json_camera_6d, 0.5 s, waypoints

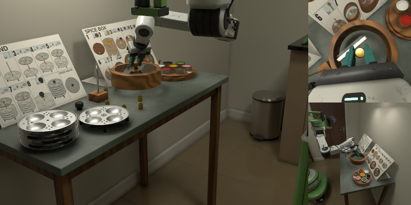R -86 -182 1667, -22 56 80, 92 -16 36, 29. Base. Camera 546, -2 -94 -35
{"arm": {"position": [-0.086, -0.182, 1.667], "rotation": [-0.329, -0.812, 0.482, 0.920, -0.159, 0.360], "gripper": 0.029}, "base": [0.000, 0.000, 0.000]}

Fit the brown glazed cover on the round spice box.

{"arm": {"position": [-0.029, -0.271, 1.712], "rotation": [-0.279, -0.823, 0.495, 0.943, -0.137, 0.304], "gripper": 0.015}, "base": [0.000, 0.000, 0.000]}
